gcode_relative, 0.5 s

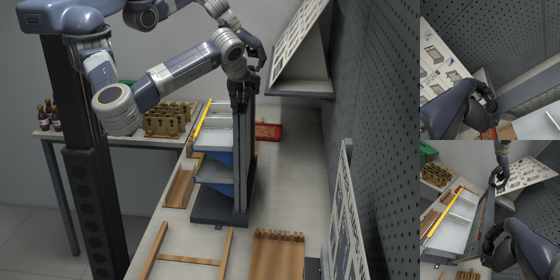R 483 -155 409, 0 0 -100, 26 97 0, 37, tips 15 21 124, 24 73 125, 7 73 125, -10 40 66, -22 40 59. L 483 165 407, 0 -1 -100, -100 -9 0, 37, tips 15 -21 124, 24 -73 126, 6 -73 125, -10 -40 66, -21 -39 60. Base. Camera 617 -1228 912, -18 85 -50, 98 18 -4

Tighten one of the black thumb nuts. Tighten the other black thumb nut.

T1 G91 G1 X-0.6 Y-0.8 Z-0.6 A0.5 B0.1 C62.8 S25.9
T1 M100 (thumb) -0.1 5.2 0.0
T1 M100 (index) -1.0 -5.8 0.1
T1 M100 (middle) 0.0 -6.2 0.1
T2 G91 G1 X0.9 Y0.4 Z0.8 A0.2 B0.1 C62.3 S26.6
T2 M100 (thumb) -0.4 -4.8 -0.9
T2 M100 (index) 0.0 7.3 -1.0
T2 M100 (middle) 0.3 3.9 -1.0
